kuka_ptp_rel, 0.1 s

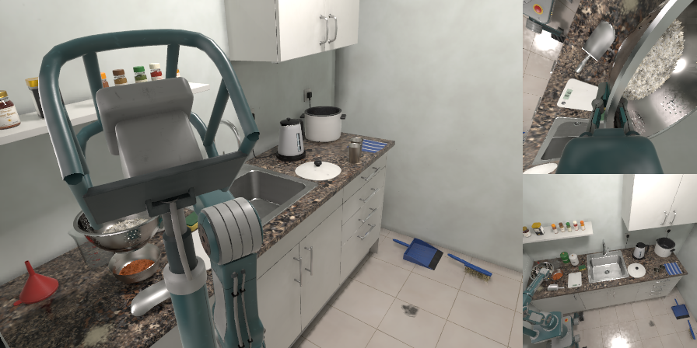R joints 26 -15 109 20 76 26, 353 -88 1194, 30 22 -93, 76 53 37, 5. Base. Camera -383 385 1704, 55 -72 -42, -81 -58 -7

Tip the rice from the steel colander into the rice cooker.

PTP_REL {A1 0.25, A2 0.00, A3 -0.20, A4 0.02, A5 0.28, A6 -0.16}
GRIP(0.0)
